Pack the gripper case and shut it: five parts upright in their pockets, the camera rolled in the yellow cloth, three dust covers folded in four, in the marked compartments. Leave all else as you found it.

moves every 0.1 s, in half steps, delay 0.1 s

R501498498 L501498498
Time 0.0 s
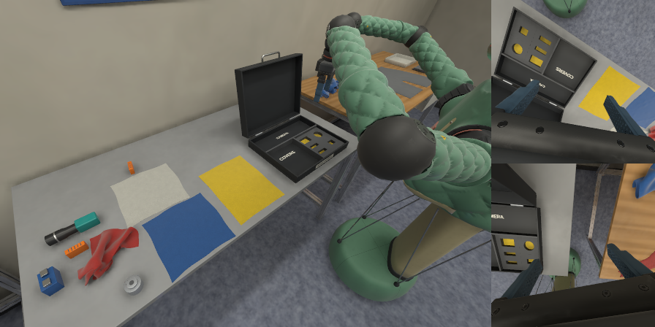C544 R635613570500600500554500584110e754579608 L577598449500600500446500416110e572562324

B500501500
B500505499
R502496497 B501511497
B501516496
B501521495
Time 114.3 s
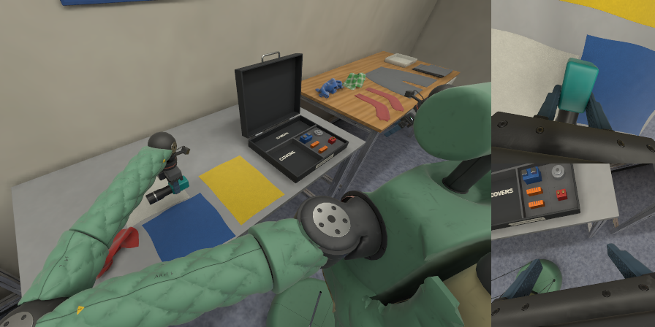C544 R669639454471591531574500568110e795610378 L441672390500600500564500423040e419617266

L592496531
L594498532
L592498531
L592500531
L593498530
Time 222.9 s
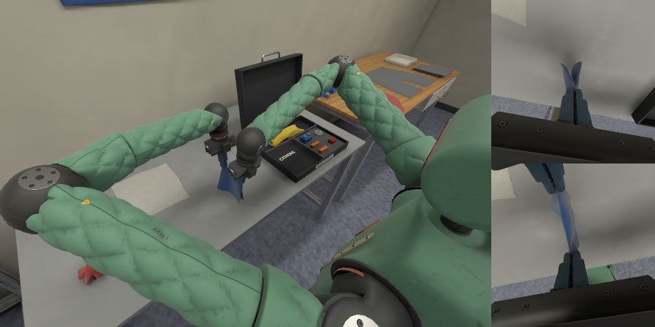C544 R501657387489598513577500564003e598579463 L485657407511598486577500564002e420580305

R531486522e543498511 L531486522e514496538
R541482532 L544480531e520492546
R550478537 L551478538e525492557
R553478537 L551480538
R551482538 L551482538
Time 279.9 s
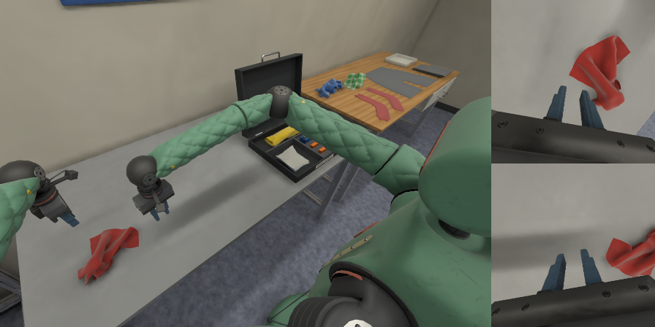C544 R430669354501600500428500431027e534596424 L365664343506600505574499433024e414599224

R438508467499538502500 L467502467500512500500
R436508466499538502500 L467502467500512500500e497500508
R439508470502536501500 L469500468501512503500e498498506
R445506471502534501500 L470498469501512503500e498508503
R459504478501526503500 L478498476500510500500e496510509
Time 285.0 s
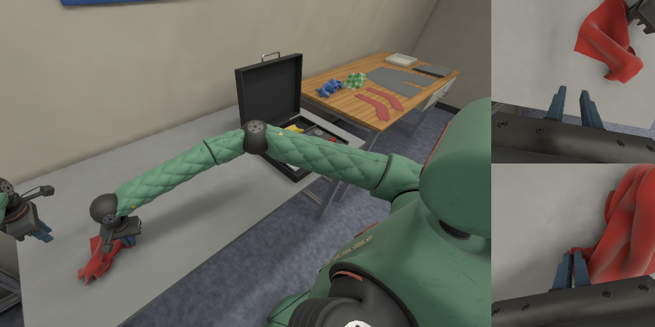C544 R404695342500600500404500471006e516613398 L354665333506600504564500423024e415600221

R499502497
R498502499
hold
hold
hold
R506498502500498500500
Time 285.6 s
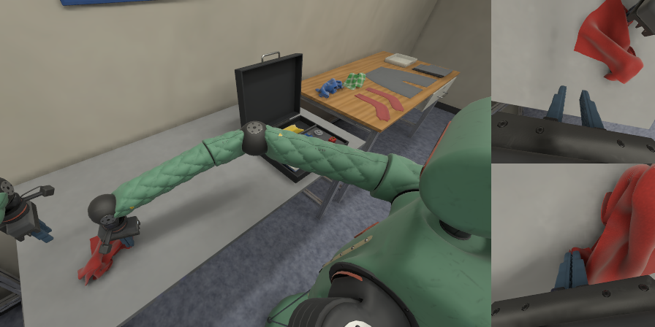C544 R404695342500600500404500471002e515613397 L354665333506600505564500423024e415600221

R511494505500494500500
R521488509500488500500 L504496501
R527480513500482500500 L506496502
R532474514500480500500 L508496503
R533474515500480500500 L506496502500502500500
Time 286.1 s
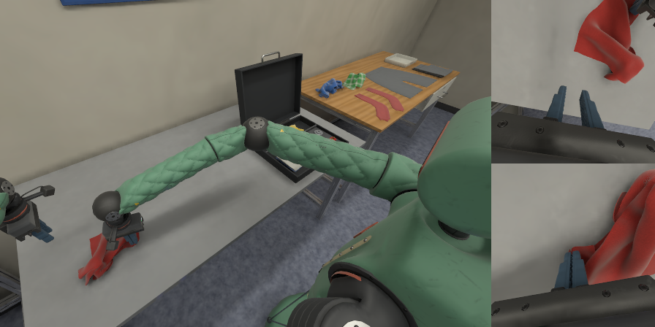C544 R407692344500600500408500462002e517611401 L354666333506600504564500423024e415600221

R531476518500478500500 L506498502
R529480521500476500500 L505498503
R523484520499470502500 L507500504
R520486518499464502500 L511502505
R516488520499462502500 L513502506
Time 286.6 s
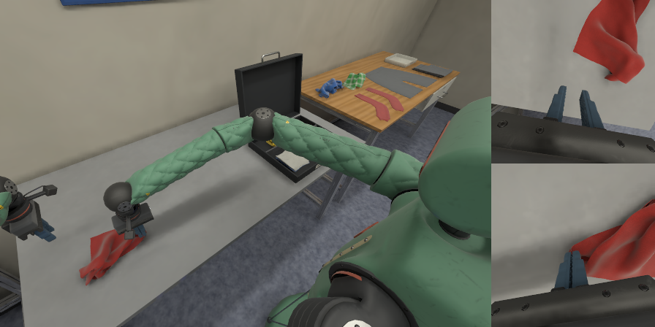C544 R414688349499600500421499439002e523607412 L355666334506600504563500423024e415600221

R516490520499462502500 L513502506503500499500
R515492524499462502500 L513502506
R515494521501462503500 L513502506
R514494523501462503500 L512502508501500498500
R514492523499462502500 L512502508
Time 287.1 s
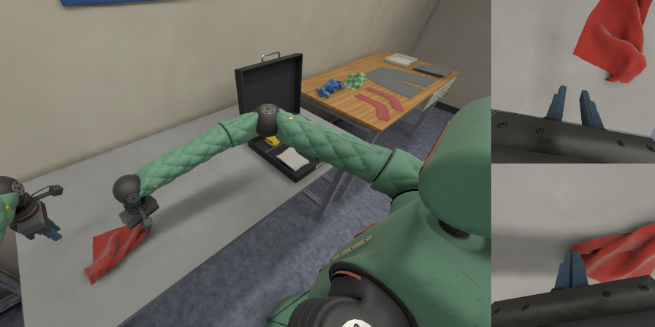C544 R418686355497600499447498415002e528607418 L358668336507600506563500423024e415601221

R512494522499462502500 L513502506
R511494524498462503500 L514504507
R508494524498462503500 L513504506501500498500
R506494523501462503500 L512504508
R504494524501462503500 L514506507501500498500
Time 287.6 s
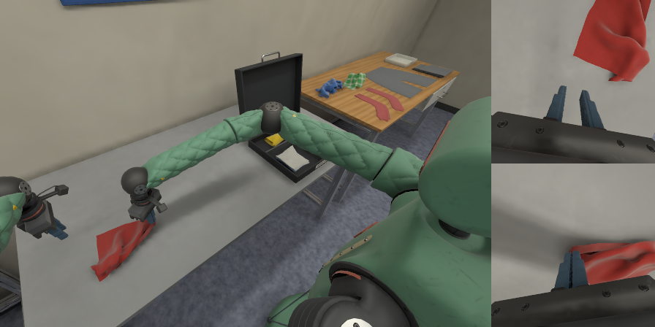C544 R419686360496600497476496403002e531608422 L360670338508599506563500423024e415601222

R501494524499462504500 L518508509
R499496523501462506500 L518508509501500498500
R497496522501462506500 L517506511
R496498524501462506500 L517508511503500499500
R495498526500462507500 L518508512
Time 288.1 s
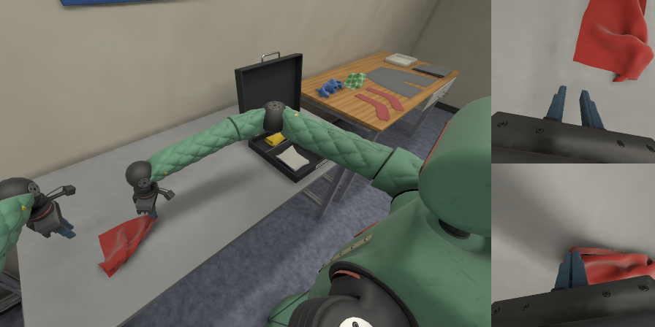C544 R419685367493600496511496401002e534609426 L364673340509599507563500423024e414602222

R495498523498464506500 L518510509501500498500
R493498522499464504500 L518510509e494500520
R493498522501462506500 L518510509e494500520
R493496522501462506500 L518508509e494504520
R495496523501464506500 L518510509501500498500e494508520
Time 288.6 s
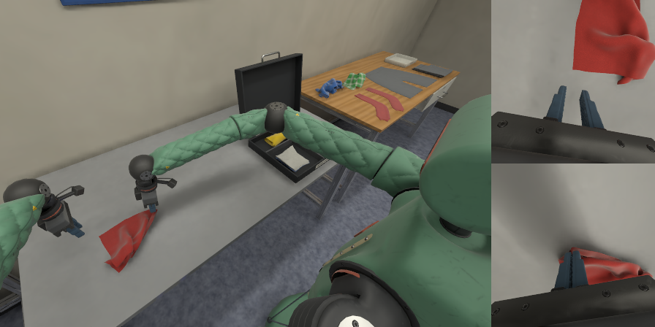C544 R416686374490599493547498412002e537612429 L368677343510599508563500423024e414603223

R494496520501468506500 L515506510e494506520
R496496517499474504500 L512504508e495502518
R498498511501484503500 L509502504
R501498506502492501500
hold
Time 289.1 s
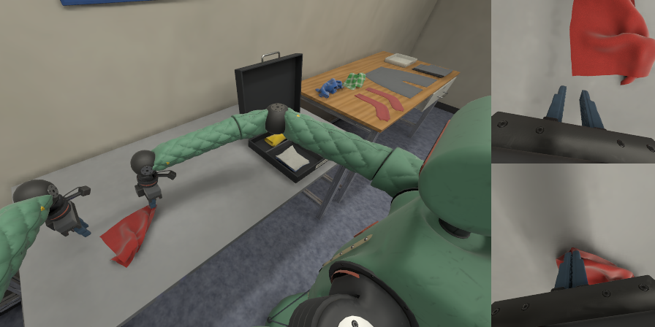C544 R414686377489599491563500423002e537613430 L370679345511599508563500422024e414603224

hold
hold
R503496499499500502500 L508500503500496500500
R503496499496500502500 L513506506500490500500
R504498501495500504500 L521514509499482502500
R504498501496500507500 L526522512498476503500
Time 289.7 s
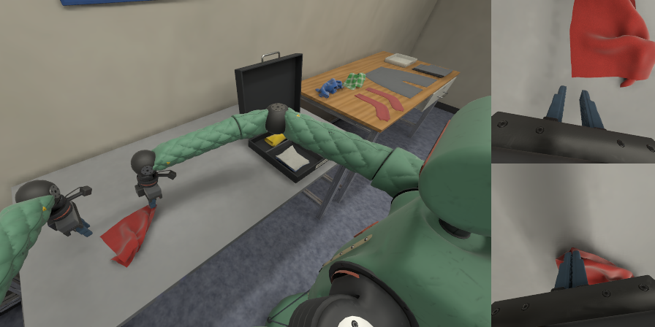C544 R414686377488599490563500423002e538614431 L372680346510599509567500426024e414603224

R503498502495500508500 L531526515498472503500
R503496502492500509500 L531528515499472502500
R503496502492498509500 L524532511499478502500
R503496502495498508500 L516534505499486502500
R503498502495500508500 L509528501
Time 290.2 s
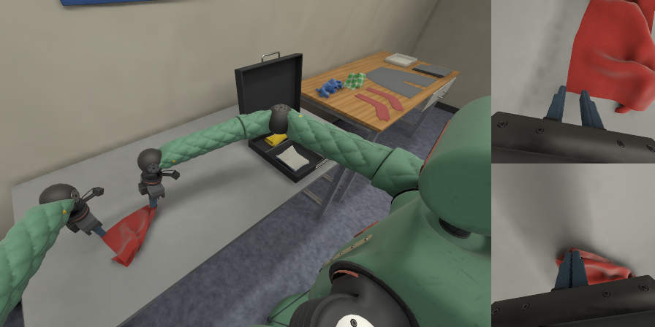C544 R415686378481597484564500423002e542617435 L378689349506599509582500442024e413605226

R503498502493500507500 L504522501
R504498501493500507500 L503514499e494500524
R504498501493500507500 L503508499e495500518
R504496501496500507500 L503502499
R503496502497500505500 L503502499
